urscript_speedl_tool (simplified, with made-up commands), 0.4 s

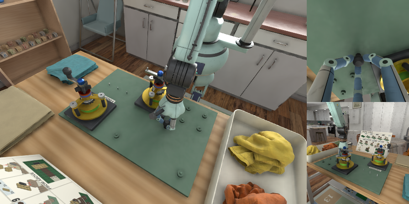R 97 506 339, 0 100 0, -16 0 99, 25, tips 0 -20 147, 20 11 147, -16 10 148. Base. Camera 553, 6 75 66, 100 -8 0

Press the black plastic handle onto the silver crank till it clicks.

speedl(in_tool([0.000, 0.000, -0.015, 0.00, 0.00, 0.00]), a=5)
rq_move(241)
set_thumb([0.000, 0.013, -0.007])
set_index([-0.016, -0.008, -0.011])
set_middle([0.016, -0.008, -0.009])
set_base([0.000, 0.000, 0.000])
